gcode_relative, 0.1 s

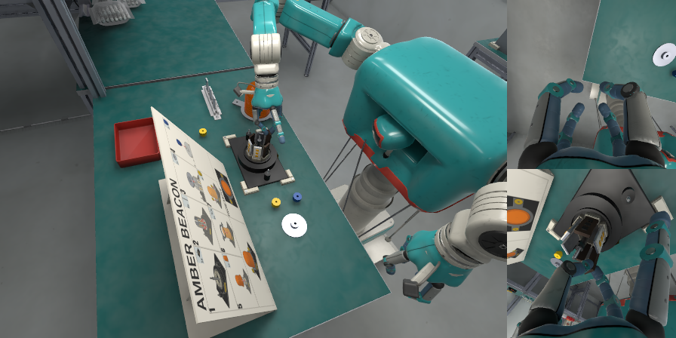R 435 -173 863, 4 38 -92, -100 9 -1, 0, tips 0 -6 123, 92 0 112, 0 8 123, -93 0 111. L 400 289 931, -1 1 -100, 81 -58 -1, 36, tips 0 25 123, 25 0 123, 0 -25 123, -25 0 123. Camera 733 271 1398, -30 -51 -81, -90 42 7

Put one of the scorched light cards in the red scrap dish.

T1 G91 G1 X0.6 Y-0.3 Z18.6 A0.0 B0.0 C0.0 S0.5
T1 M100 (index) -0.6 0.0 1.4
T1 M100 (middle) 0.0 -1.1 1.0
T1 M100 (ring) 2.4 0.0 1.8
T2 G91 G1 X0.0 Y0.0 Z0.0 A0.0 B0.0 C0.0 S35.9
